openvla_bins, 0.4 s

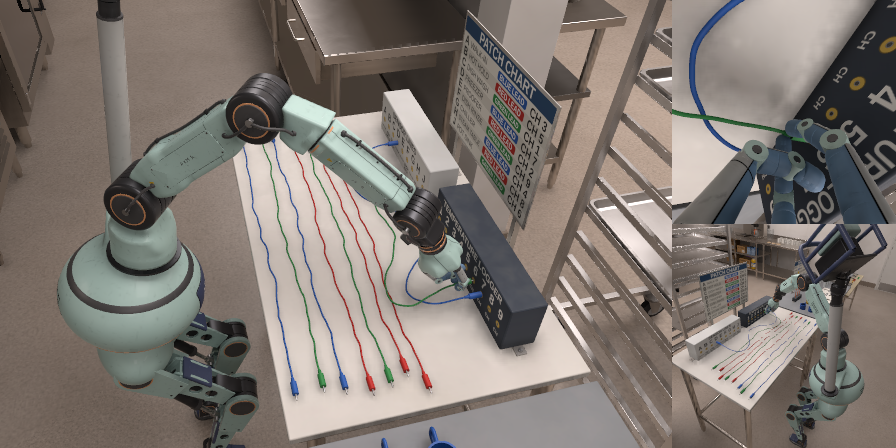R 256 128 1302, 41 59 69, 88 -46 -13, 17, tips 0 28 102, 10 5 147, -9 5 148. Base. Camera 1037, 0 -73 -68

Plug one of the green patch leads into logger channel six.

128 128 128 128 128 128 1 128 127 126 120 126 124 134 126 124 128 128 128
